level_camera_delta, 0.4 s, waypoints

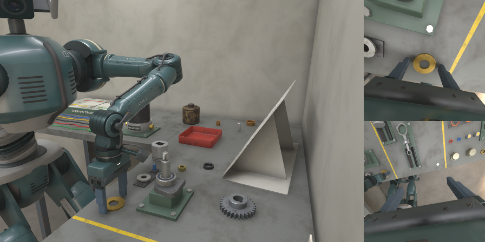R -299 58 269, 0 100 0, -38 0 -93, 110. L -180 390 572, -1 100 1, -37 0 -93, 74. Base. Camera 406, 0 29 96, 100 1 0

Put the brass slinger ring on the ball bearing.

R500500500 L500503500499500500500 B500500500
